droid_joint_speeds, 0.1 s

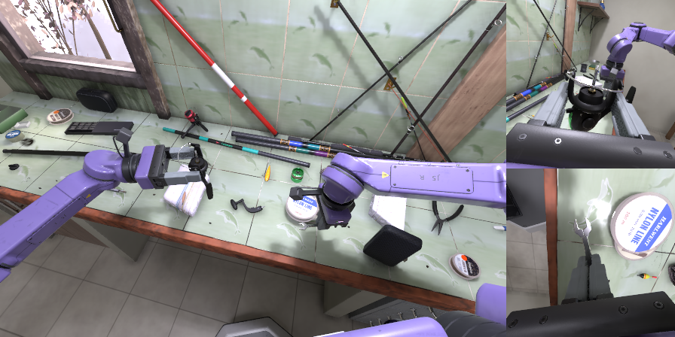R joints 114 69 55 134 60 90 -49, 366 -236 100, 0 -2 -100, 100 -8 0, 7. L joints 51 55 121 101 140 64 -105, 487 68 255, -7 -100 0, -100 7 -1, 62. Torso joints 706. Base. Head -9 50. Camera 126 -12 657, 63 -10 -77, -15 -99 0

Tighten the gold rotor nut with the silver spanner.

[0.19, -0.61, 0.36, -0.37, 0.45, 0.23, -0.10, 1.00, 0.00, 0.00, 0.00, 0.00, 0.00, 0.00, 0.00, 0.45, 0.000, 0.000, 0.000, 0.00, 0.00, 0.00]
